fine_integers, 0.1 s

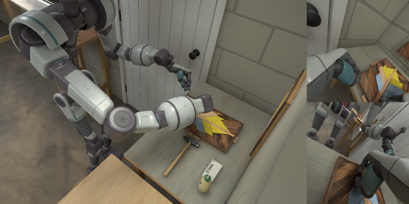R 604 136 885, 1 20 -98, -86 50 10, 7, tips 24 39 133, 26 78 135, 9 54 93. L 561 293 931, 55 -60 -58, -59 -77 23, 0, tips 20 -47 152, 27 -63 155, 9 -54 88. Base. Camera 787 -750 1897, -27 63 -73, 90 43 3
60390,13634,88537,-14984,26265,2631,696,2404,3858,13344,2627,7783,13545,894,5407,9277,56106,29341,93122,23466,-6520,10615,0,2002,-4713,15227,2681,-6293,15467,863,-5407,8806,0,0,0

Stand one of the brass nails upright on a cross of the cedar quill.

60423,13435,88437,-14979,26269,2624,708,2408,3894,13348,2577,7746,13536,894,5408,9288,56129,29338,93123,23468,-6521,10612,0,2073,-4998,15142,2629,-6652,15464,860,-5405,8879,-4,-2,1
